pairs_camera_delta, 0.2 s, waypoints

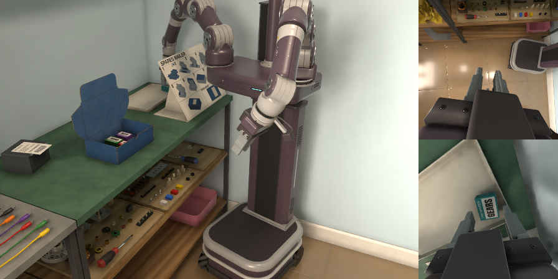R -225 -318 2169, -7 87 49, 65 -33 68, 60. L 90 22 1127, -39 66 64, 64 -31 71, 25. Base. Camera 731, 0 -90 -44

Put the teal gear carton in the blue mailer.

R: position x=+0 y=+19 z=+9 rotation rx=+0.2 ry=-0.3 rz=+0.0 | L: position x=+0 y=-1 z=+0 rotation rx=+0.1 ry=+0.0 rz=+0.0 | base forward=+0 left=-1 turn_left=+0.1
